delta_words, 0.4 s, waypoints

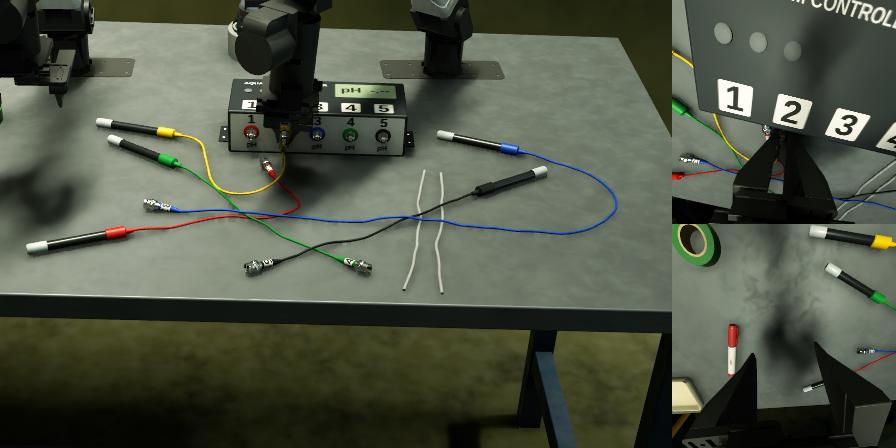R -372 664 1305, -2 100 3, 100 1 8, 75. L -44 738 1363, -8 100 -1, 100 8 2, 13. Camera 1629, 2 54 84, 100 -4 0

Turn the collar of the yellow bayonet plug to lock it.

R right 0 L right 2 tipleft 14 close 5
